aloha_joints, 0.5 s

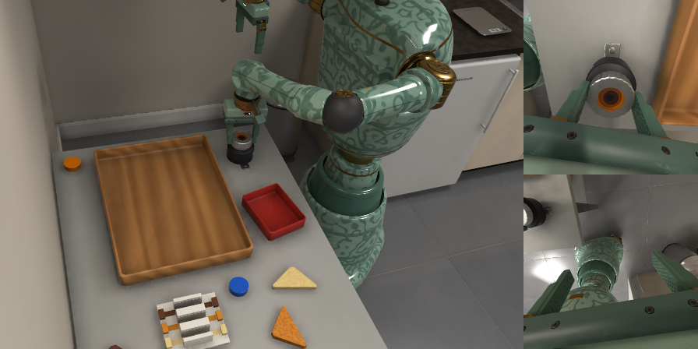R joints 112 49 -76 126 -116 131 -146, 366 -190 1099, 0 0 -100, 0 -100 0, 110. L joints 106 14 -105 94 -112 91 -56, 473 22 924, 0 0 -100, 96 -29 1, 58. Torso joints 290. Base. Camera 1042 996 1891, -40 -60 -70, -88 46 12
[1.847, 0.250, -1.828, 1.641, -1.947, 1.587, -0.972, 0.53, 1.961, 0.858, -1.319, 2.207, -2.018, 2.284, -2.556, 1.00, 0.290, 0.000, 0.000, 0.000]

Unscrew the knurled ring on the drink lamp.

[1.756, 0.267, -1.711, 1.639, -2.082, 1.717, 0.170, 0.44, 1.961, 0.858, -1.318, 2.208, -2.017, 2.284, -2.556, 1.00, 0.290, 0.000, 0.000, 0.000]
